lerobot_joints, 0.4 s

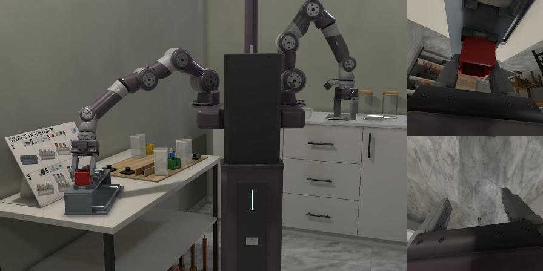R joints 91 -10 33 128 0 29 -25, 53 -416 299, 0 0 -100, 92 40 0, 94. L joints 120 54 50 22 -38 44 87, -306 632 142, -49 0 -87, 1 -100 -1, 55. Torso joints 792. Base. Camera -1931 139 592, 98 3 -19, 3 -100 -1
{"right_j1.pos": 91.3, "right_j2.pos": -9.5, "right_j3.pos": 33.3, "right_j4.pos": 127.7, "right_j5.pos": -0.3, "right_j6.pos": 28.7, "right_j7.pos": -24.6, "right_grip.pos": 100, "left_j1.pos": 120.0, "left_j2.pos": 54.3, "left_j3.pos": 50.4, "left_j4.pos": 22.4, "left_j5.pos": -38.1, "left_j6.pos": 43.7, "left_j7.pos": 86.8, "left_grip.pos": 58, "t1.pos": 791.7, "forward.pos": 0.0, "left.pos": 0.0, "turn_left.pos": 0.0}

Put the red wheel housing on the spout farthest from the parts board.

{"right_j1.pos": 91.3, "right_j2.pos": -9.6, "right_j3.pos": 33.3, "right_j4.pos": 127.7, "right_j5.pos": -0.3, "right_j6.pos": 28.7, "right_j7.pos": -24.5, "right_grip.pos": 100, "left_j1.pos": 120.0, "left_j2.pos": 55.1, "left_j3.pos": 50.3, "left_j4.pos": 22.1, "left_j5.pos": -38.2, "left_j6.pos": 43.4, "left_j7.pos": 87.0, "left_grip.pos": 46, "t1.pos": 791.7, "forward.pos": 0.1, "left.pos": -0.1, "turn_left.pos": 0.0}
